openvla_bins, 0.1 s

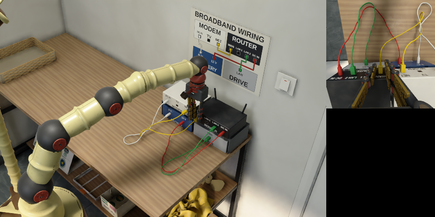R 147 39 1773, 1 78 63, -72 -43 54, 27. Camera 1277, 0 -78 -62

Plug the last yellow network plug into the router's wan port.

124 123 118 134 132 123 60
